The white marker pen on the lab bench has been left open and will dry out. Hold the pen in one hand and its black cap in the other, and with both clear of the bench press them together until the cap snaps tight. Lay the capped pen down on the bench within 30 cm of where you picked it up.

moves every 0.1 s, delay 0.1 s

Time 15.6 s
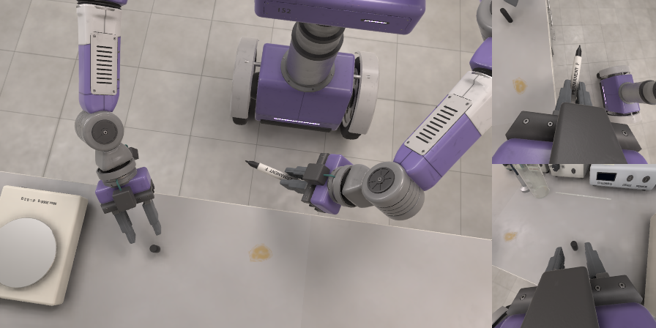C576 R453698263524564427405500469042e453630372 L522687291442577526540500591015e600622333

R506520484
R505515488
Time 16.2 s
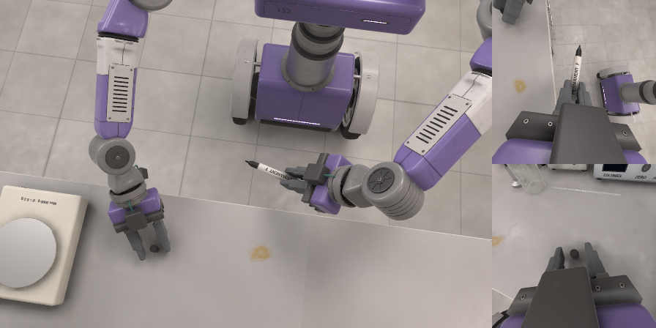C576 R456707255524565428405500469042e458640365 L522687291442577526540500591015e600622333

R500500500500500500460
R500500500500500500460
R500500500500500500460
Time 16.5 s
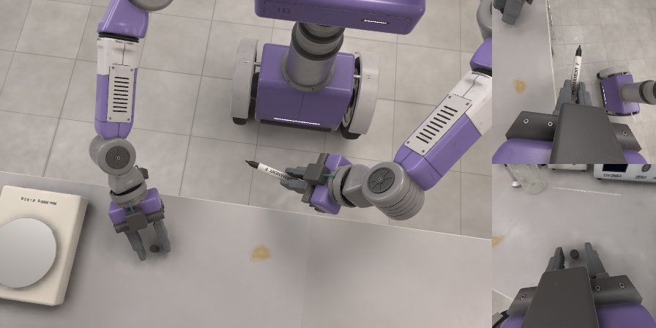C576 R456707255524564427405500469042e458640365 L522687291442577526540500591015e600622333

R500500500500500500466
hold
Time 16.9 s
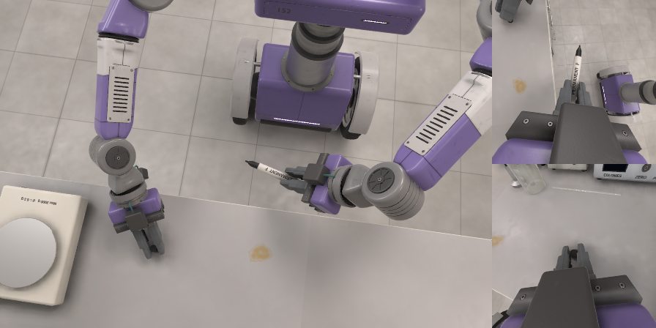C576 R456707255524565428405500469016e458640365 L522687291442577526540500591015e600622333

hold
R500492501 L500499499500499500500
R500485502500500499500 L501499498500498500500
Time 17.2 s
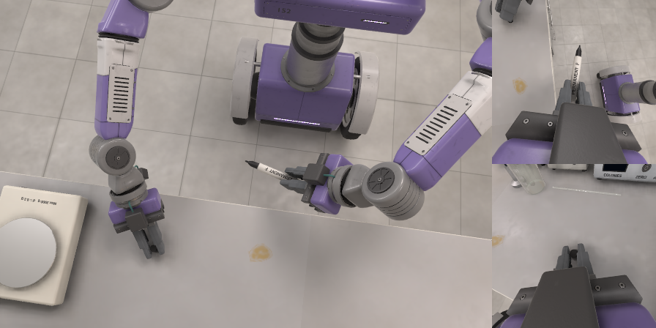C576 R456707255524565428405500469016e458640365 L522687291442577526540500592015e600622333

R504481504501500495500 L502498496500495500500
R509481505502500491500 L503497494500493500500
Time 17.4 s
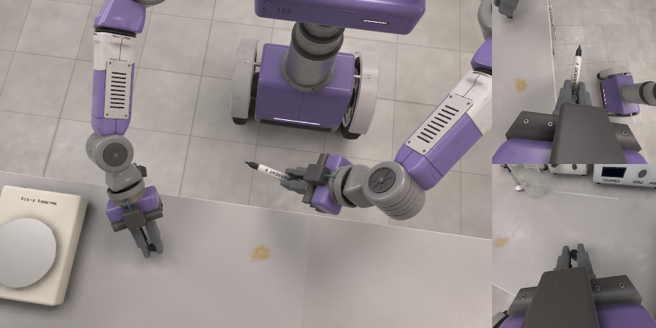C576 R456703256525564428405502469016e458638366 L523687290441577524538500592015e600621333

R514484504504501486500 L504496493500492500500
R518489504505501483500 L504496492500491500500
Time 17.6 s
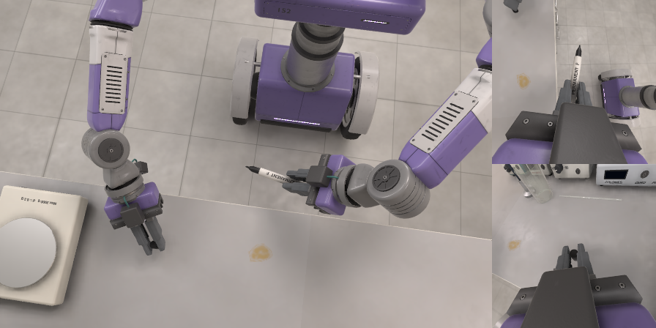C576 R458699257530564429405510469016e457635367 L523686289440577521533500594015e601620334

R521493504504501482500 L504496491500490501500
R520493504504501482500 L504496491500489501500
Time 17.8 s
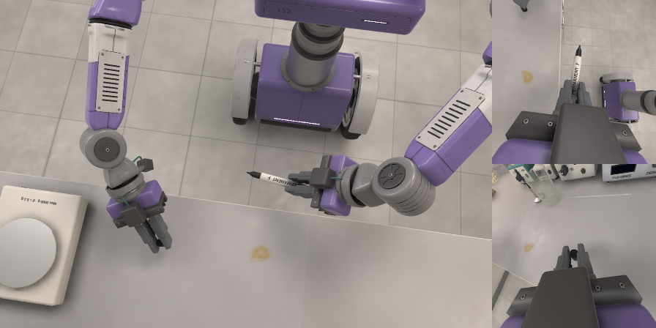C576 R462697258538562431407524471016e457634367 L524685287439577517526500597015e603618334

R520492504505501482500 L505495491500489500500
R519492504505501482500 L505495491500490500500
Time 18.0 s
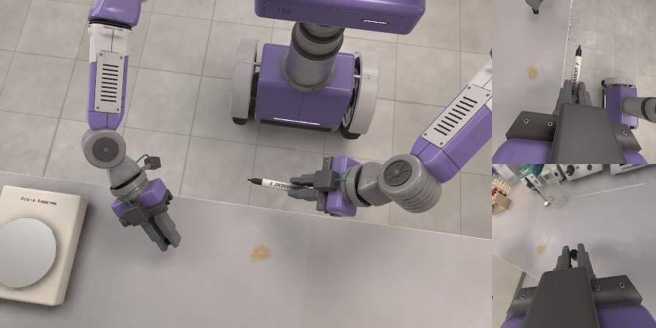C576 R467695259546558433411538473016e456635367 L525684285437577511517500598015e605617335

R518492504504500482500 L505496490500490500500
R518492504504500482500 L504496491500489500500
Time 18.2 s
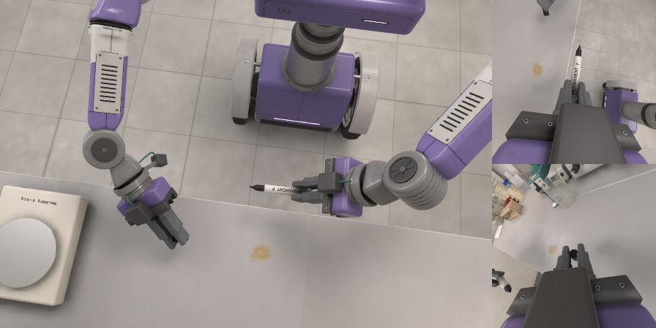C576 R471693260553554435417551475016e456636367 L526683283436577506510500600015e606615336

R519492504505501482500 L505495491500489500500
R519491504505501482500 L505496491500490500500
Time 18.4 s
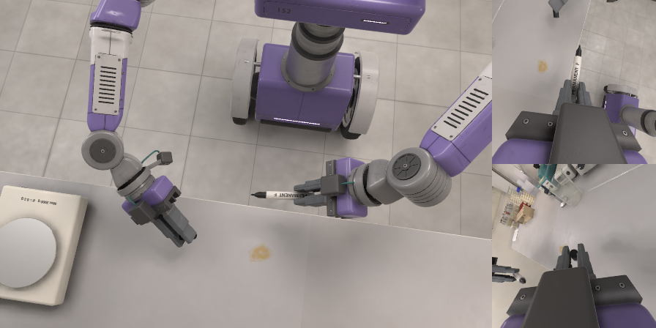C576 R475692261560549436425562477016e456638367 L527682281436577501501500600015e607613336

R519491504504501482500 L505496491500490501500
R519491504504501482500 L504496492500490501500
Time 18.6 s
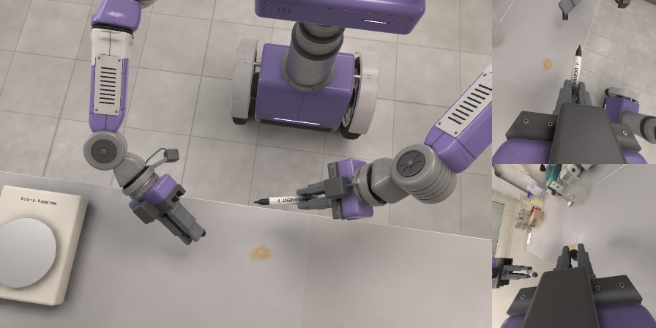C576 R479690262565543438434573481016e456639367 L528681279436577496493500600015e608611337

R518491504504501482500 L505496492500491500500
R518490504504501482500 L504497494500493500500
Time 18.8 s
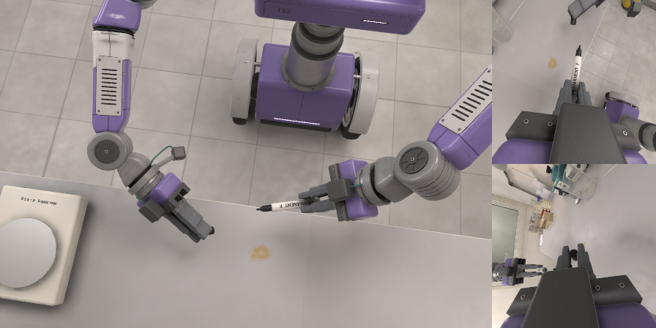C576 R483688263570536438445582484016e455640368 L530681277436576491486500599015e609609338

R518491503505501482500 L502498495499495500500
R518491503505500482500 L501498497500497500500
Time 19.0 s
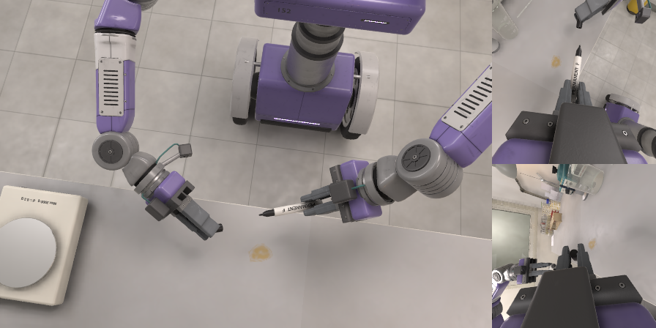C576 R488685264574528439456589488016e454642369 L530680276437576488481500598015e609608339

R518491504504500482500
R517490504504501482500 L500500500500499500500
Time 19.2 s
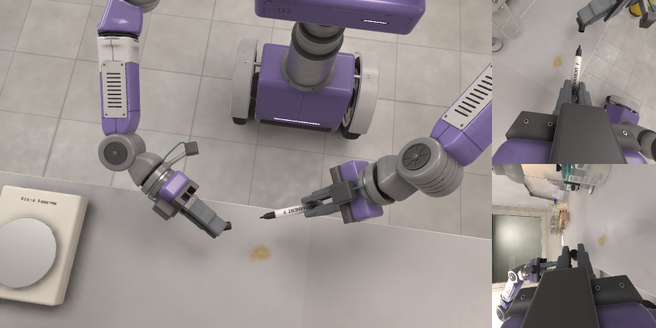C576 R492683264577520440469595491016e454644369 L531680275437576487479500598015e609607339

R518492504505501482500
R517493503504501483500
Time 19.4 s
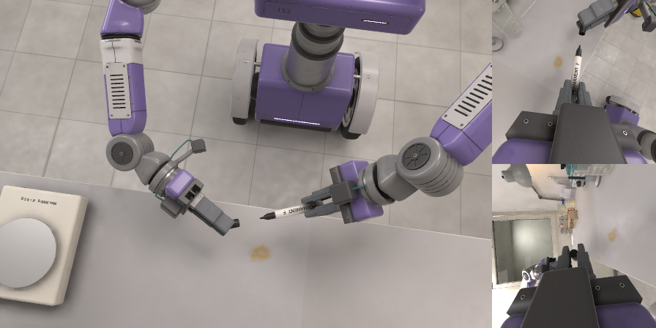C576 R495681265579511440483598495016e454646370 L530680275437576486478500598015e609607339

R515496503503501487500
R510498502502500492500
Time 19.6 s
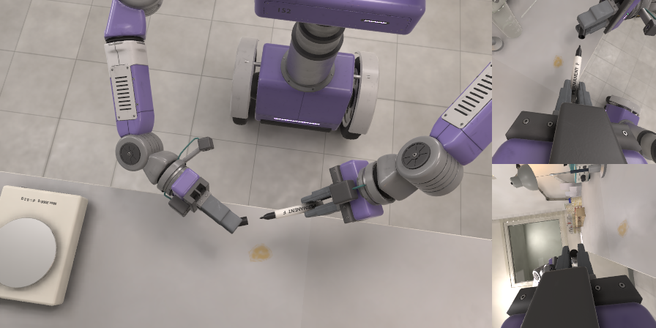C576 R499680266579503439495600498016e453649371 L530680275437576486478500598015e609607339

R505500501501500496500
R502500500
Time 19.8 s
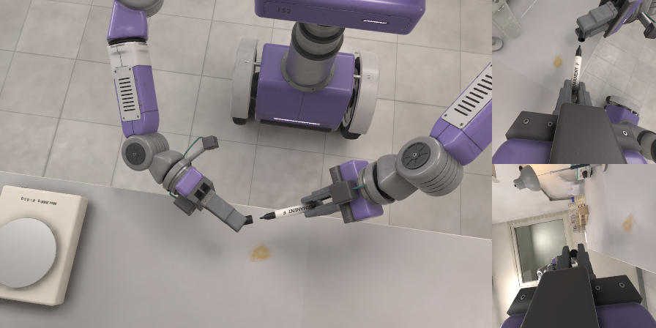C576 R501680267579500439499600500016e453650371 L530680275437576486478500598015e609607339

hold
hold
R503500500500500501500 L497500499
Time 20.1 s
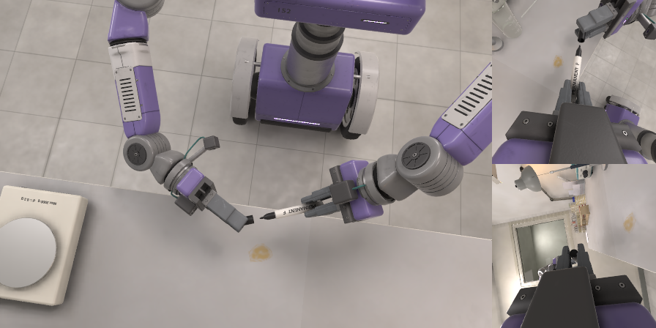C576 R501680266579500439500600500016e453651371 L530680275437576486478500598015e609607339

R507500500 L494500498
R508499501 L493500499
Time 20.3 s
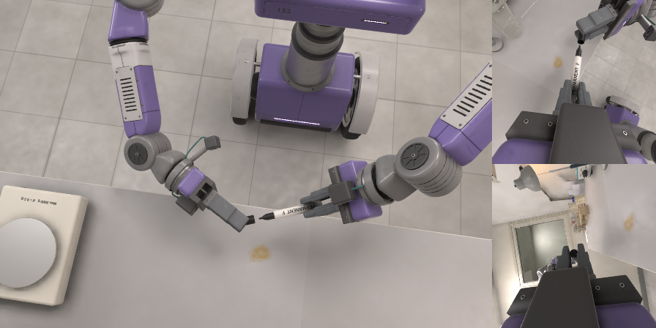C576 R502680267579500439499600500016e453650371 L530680275437576486478500598015e609607339

R506500501 L494500499
R506500502 L494500498
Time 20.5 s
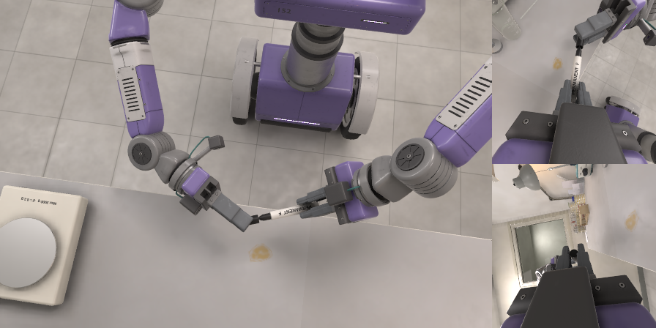C576 R504680267579501439499600500016e453650371 L528680275437576486478500598015e607608339

R506500501 L494500498
R506500501 L494500499
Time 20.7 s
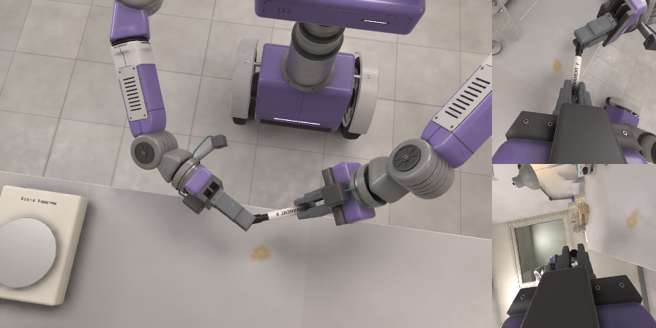C576 R505680267579501439499600500016e452650372 L527680274437576486479500598015e606608338

R507500502 L494500499
R507500502 L493500499
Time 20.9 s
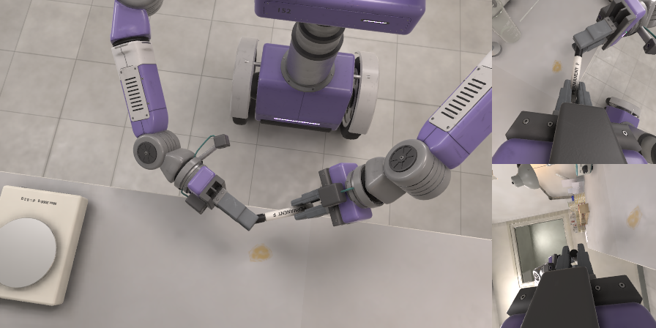C576 R506680267579501439499600500016e452650372 L526680274437576486479500598015e605608338

R510499502 L490499498
R514499503 L488499498
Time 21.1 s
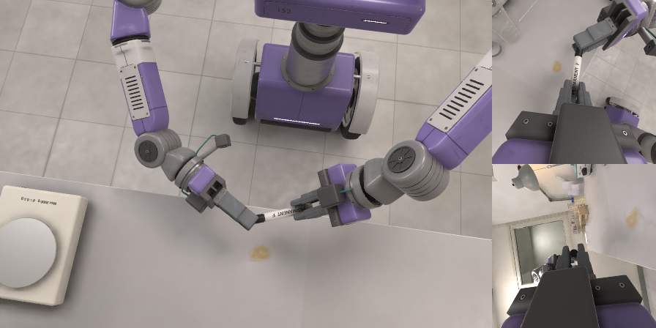C576 R506680267578501437499600500016e452650372 L525680274438577487479500598015e604609338

R516498504 L487499498
R517498504499496500500 L486498499
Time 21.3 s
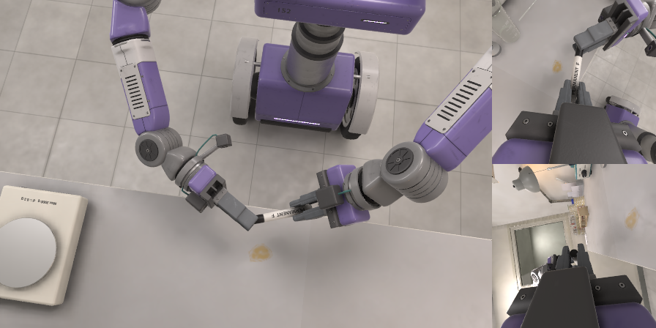C576 R506680267577501436499600500016e451650373 L525680273438578487479500598015e604609338

L487498499
R514498503 L492498500
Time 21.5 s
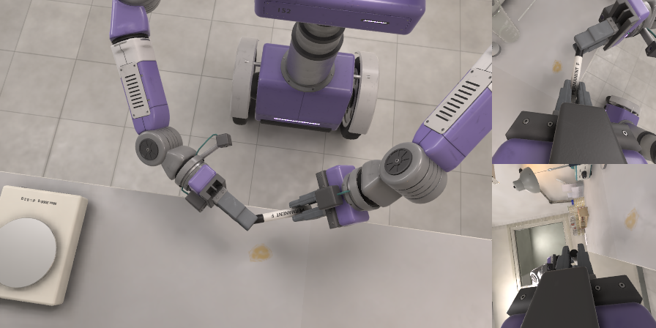C576 R505680267577501436498600500016e451650373 L525680273439578487479500598015e603609338

R509498502 L497498501
R504498501 L500499502
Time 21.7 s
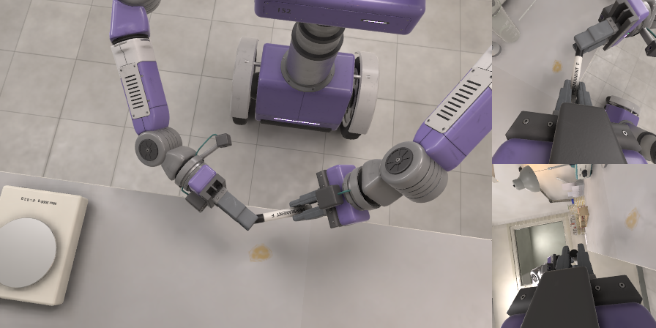C576 R506680267578501437498600500016e451650373 L525680274438577487479500598015e603609338

R499499500 L502499502
R498500499 L503500501
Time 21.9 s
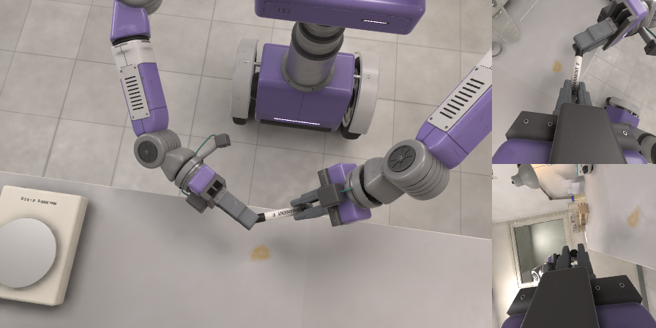C576 R506680267579501439499600500016e452650372 L526680274437577486478500598015e605608338

hold
L502500500500501500500
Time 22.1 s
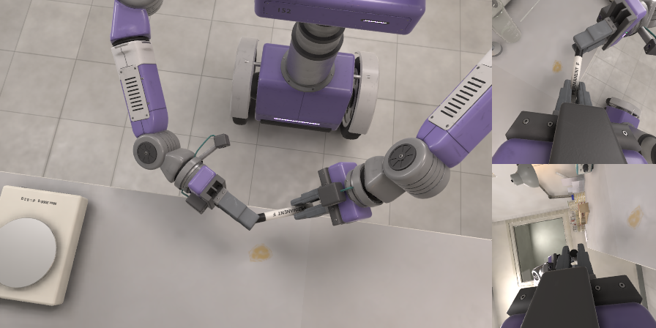C576 R506680267580501440498600499016e453650372 L526680274437576486478500598015e605608338

hold
R496501500500501499524
R497501500
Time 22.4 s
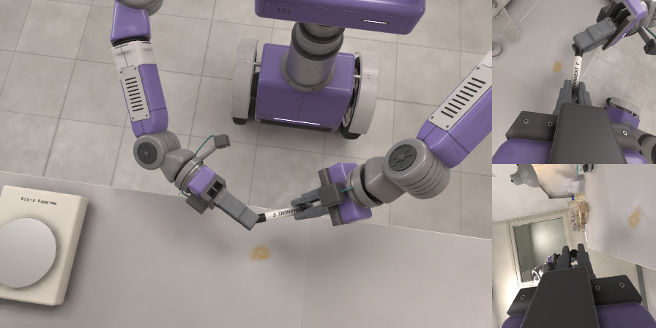C576 R506680267580501440499600499016e453650372 L526680274437576486478500598015e605608338

R497501499501500500500
L502500500
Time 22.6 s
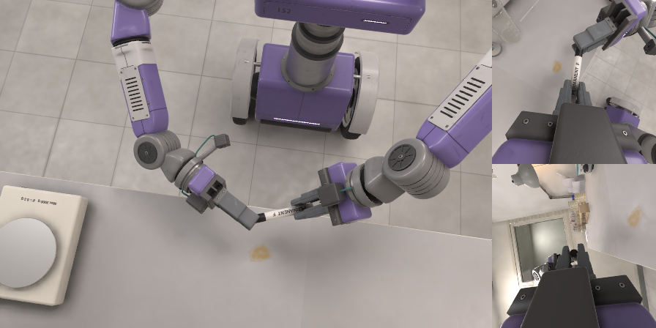C576 R506680267579500439499600499021e452650372 L526680274437577486479500598015e605608338

R500500500500500500500
hold
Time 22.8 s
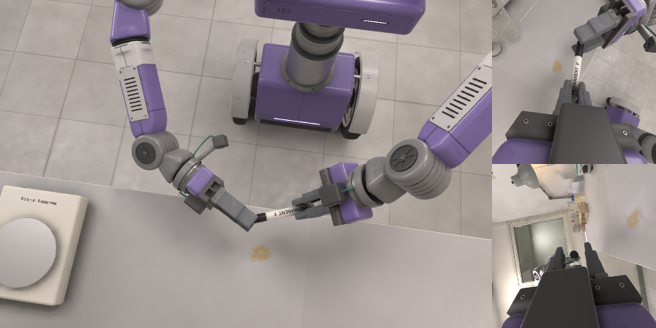C576 R506680267580501439499600500040e453650371 L526680274437576486479500598015e606608338

R499500501
R495499505
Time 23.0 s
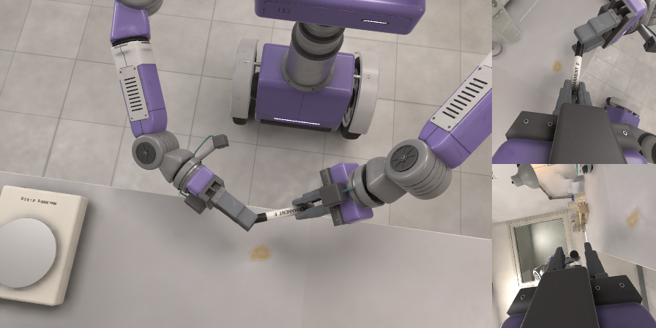C576 R506680267579501439499600500040e452650372 L526680274437576486479500598015e606608338

R490499511 L500501499
R483499519 L499507494500497500500
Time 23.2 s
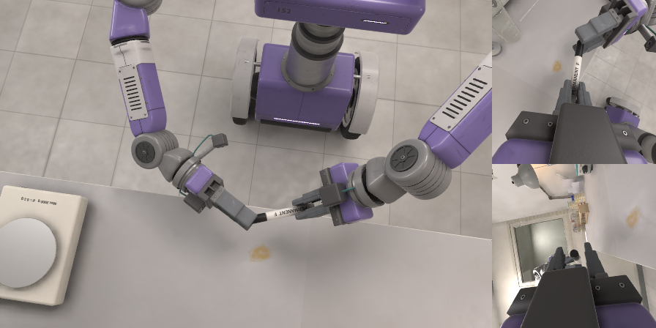C576 R505680268579501439499600500040e452650372 L526680274437576486479500598015e606608338

R480498526 L499514488500492500500
R483496532 L498524480500488500500
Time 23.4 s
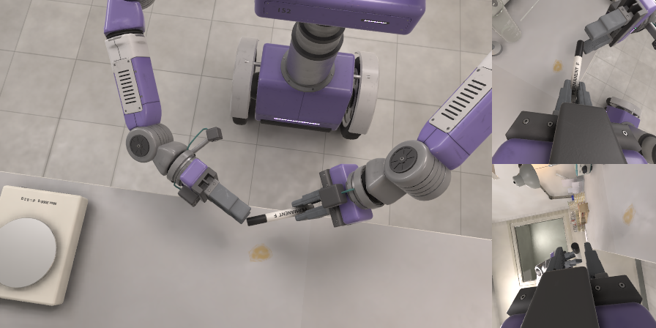C576 R501680272579501439499600500040e449649376 L526681273437576485477500597015e605609338

R488494536 L498532474500485499500
R491494538 L498535471500483499500
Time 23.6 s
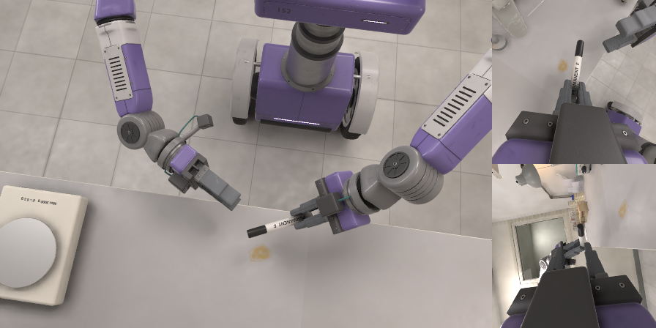C576 R497679279579501439499600500040e444647382 L526686269439576480469500595015e603612336

R492493538 L498534471500482499500
R494494531e489493528 L498532474500484499500
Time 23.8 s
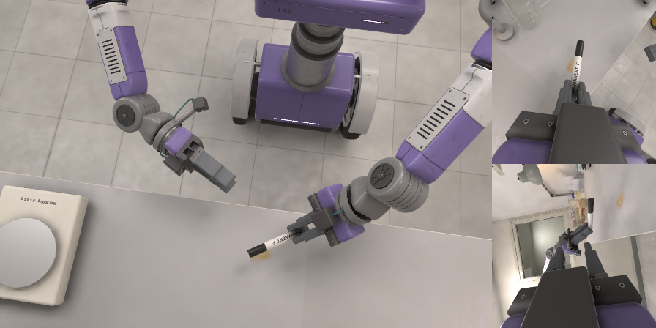C576 R495677287579501439499600500040e440644390 L525694262442577473457500590015e598617335

R496496521e493497520 L498529478500487499500
R498499510 L499524486500491500500
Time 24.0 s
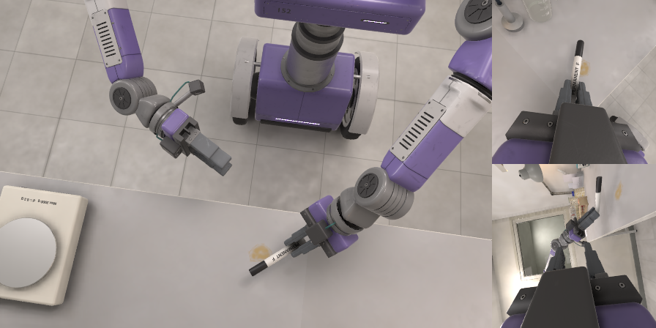C576 R493676295579501439499600500040e438642397 L525701257447578466446500584015e592623333

L500516494
L500511499
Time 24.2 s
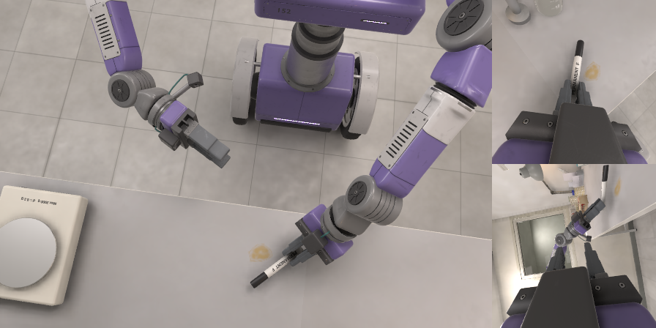C576 R493676297579501439499600500040e437642400 L525707253449578463440500580015e589627333

L500507499
hold
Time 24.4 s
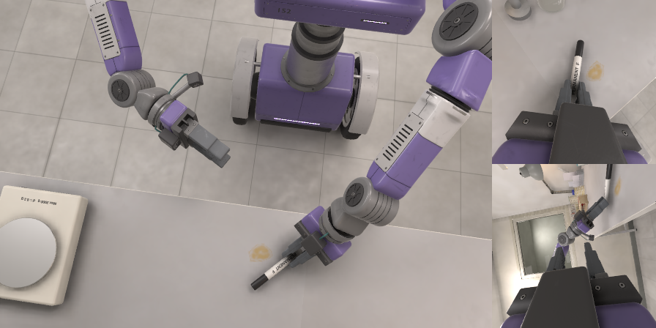C576 R493676297579501439499600500040e437642399 L525709253450578462440500580015e588629332

hold
hold
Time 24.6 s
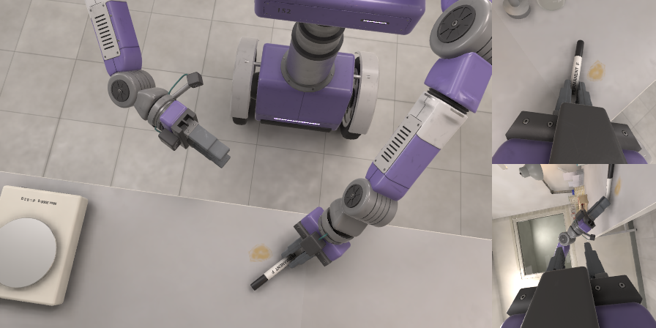C576 R493676297579501439499600500040e437642399 L525710253450578462440500580015e588630332

L500500501500500500523
hold
hold
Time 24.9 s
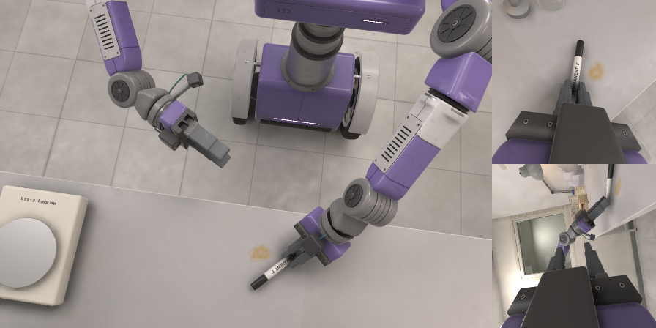C576 R493676297579501439499600500040e437642399 L525710253450578462440500580015e588630332

hold
hold
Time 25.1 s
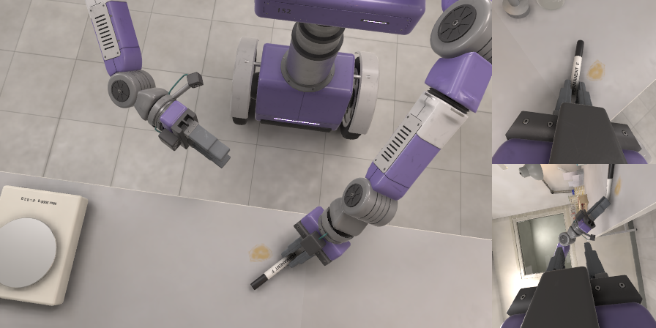C576 R493676297579501439499600500040e437642399 L525710253450578462440500580015e588630332

hold
hold
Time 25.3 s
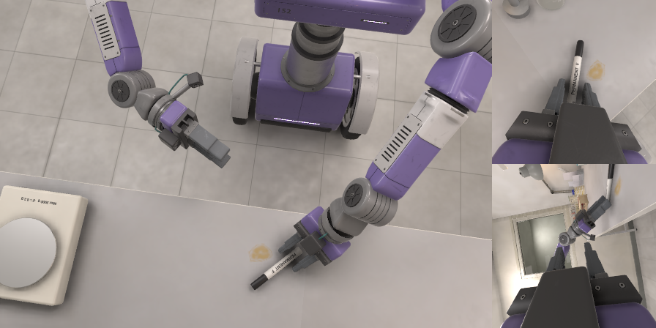C576 R493676297579501439499600500040e437642399 L525710253450578462440500580038e588630332

hold
L501497500
L502490501
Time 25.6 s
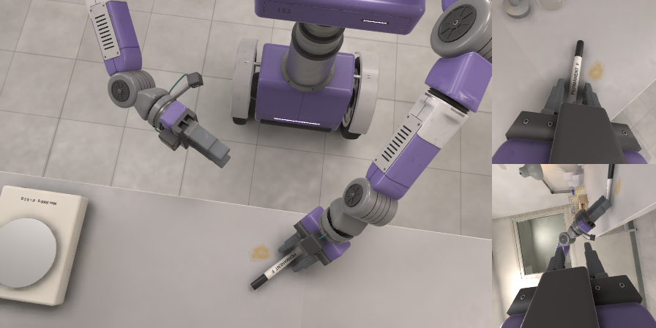C576 R493676297579501439499600500040e437642399 L525710253450578462440500580038e588630332

L504480503
L507471506
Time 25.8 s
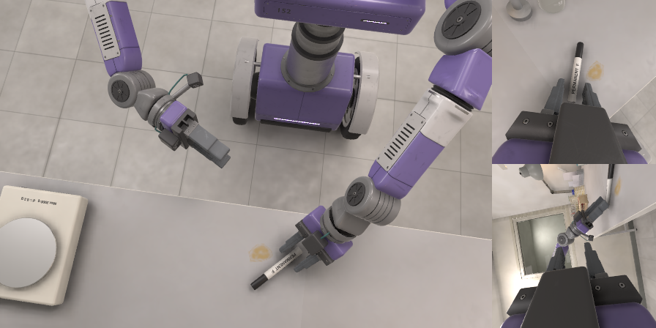C576 R493676297579501439499600500040e437642399 L526707253450578462440500580038e589628333

L511463508
L514458510
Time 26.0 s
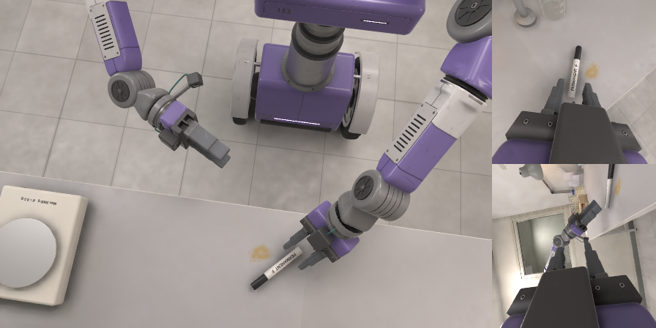C576 R493676297579501439499600500040e437642399 L527700255450577462440500580038e591622334

L514461511
L511470509
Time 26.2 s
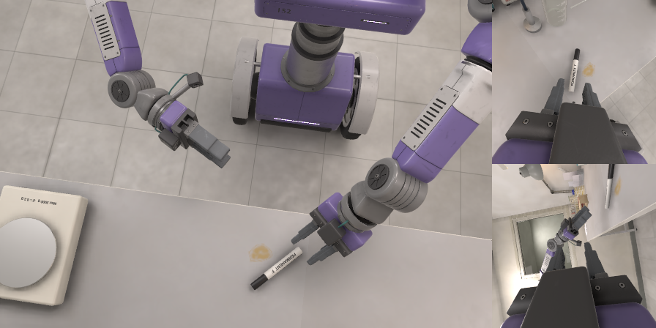C576 R493676297579501439499600500040e437642399 L531690257450577462440500580038e595613336

R500500500 L507483505
L502494501
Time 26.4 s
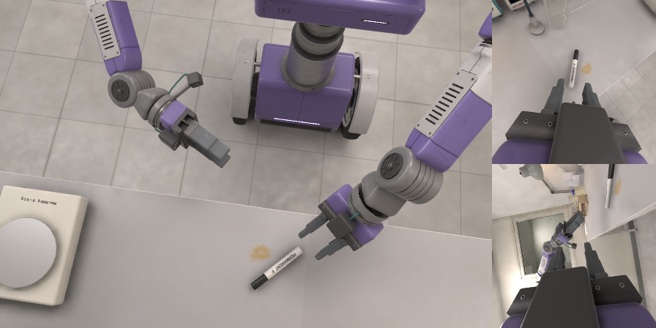C576 R493676297579501439499600500040e437642399 L533684259450577462440500580038e597607338

L500499500
hold
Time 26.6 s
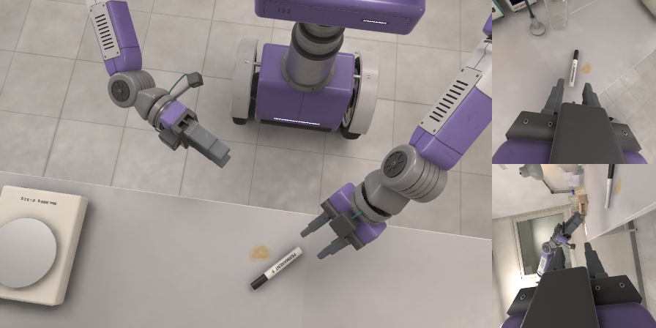C576 R493676297579501439499600500040e437642399 L533684259450578462440500580038e598606339

hold
hold
